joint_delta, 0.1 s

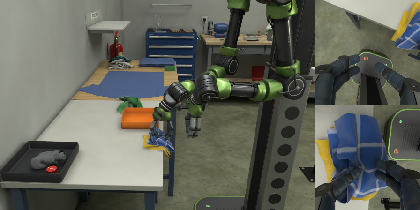R joints -40 3 80 -27 -51 -135, 441 37 28, 0 -1 -100, -99 -11 0, 25, tips 0 -20 145, 12 22 147, -12 21 147. L joints 14 -25 123 42 -91 90, 327 207 136, 13 0 -99, 24 -97 3, 26, tips 0 22 146, 12 -22 147, -12 -21 147. Torso joints 760. Base. Camera 458 1293 686, 0 -93 -37, -100 -1 1

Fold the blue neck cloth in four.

R499498505499498502499t500499500i500500499m500499500 L501497503500500499499t500500500i500500500m500500500 B501500500
